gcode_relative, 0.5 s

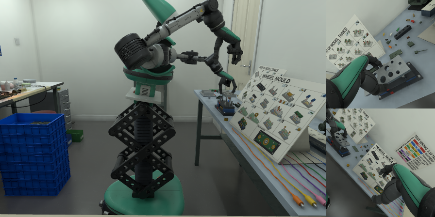R 332 -344 1125, 1 0 -100, 97 26 1, 68, tips 15 5 124, 23 88 125, 6 88 125, -10 40 66, -21 39 59. L 476 54 922, 3 2 -100, -100 0 -3, 52, tips 15 -14 124, 24 -81 125, 6 -81 126, -10 -43 55, -22 -42 51. Base. Camera 60 -1244 1164, 2 97 -26, 100 -2 2

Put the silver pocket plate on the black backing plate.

T1 G91 G1 X0.0 Y0.0 Z0.0 A0.0 B0.0 C0.0 S68.0
T2 G91 G1 X-0.2 Y0.1 Z-6.7 A0.1 B0.1 C-0.3 S36.7
T2 M100 (thumb) -1.5 0.1 0.1
